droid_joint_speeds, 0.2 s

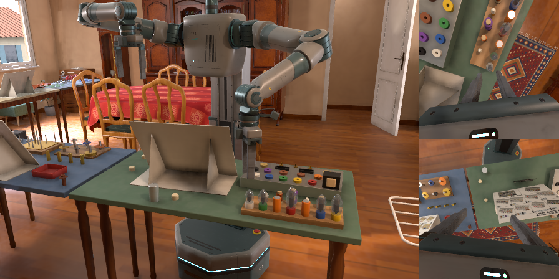R joints 106 32 -94 116 -76 88 -96, 512 -104 1236, 0 0 -100, 0 100 0, 128. L joints 80 63 -105 87 86 -66 -18, 581 507 948, 0 0 -100, 69 72 0, 42. Torso joints 880. Base. Camera 1523 1028 1394, -78 -56 -29, -58 81 -2

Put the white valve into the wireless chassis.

[0.00, -0.01, 0.00, -0.01, 0.00, 0.00, 0.00, 0.00, -0.22, -0.08, -0.01, -0.19, -0.02, 0.21, -0.09, 0.67, 0.000, 0.000, 0.000, 0.00]
